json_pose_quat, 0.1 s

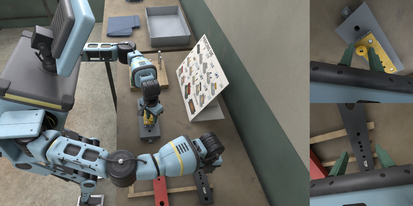R 677 -338 888, 0 0 -100, 100 0 0, 66. L 495 -49 901, 0 0 -100, -63 78 0, 35. Base. Camera 446 -709 1757, 7 66 -75, 99 -11 -1
{"right": {"position": [0.677, -0.338, 0.888], "rotation": [0.001, 0.708, 0.706, 0.002], "gripper": 0.066}, "left": {"position": [0.495, -0.049, 0.901], "rotation": [0.000, 0.334, -0.942, 0.000], "gripper": 0.035}, "base": [0.000, 0.000, 0.000]}

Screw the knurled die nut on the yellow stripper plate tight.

{"left": {"rotation": [0.000, 0.567, -0.824, 0.000]}}
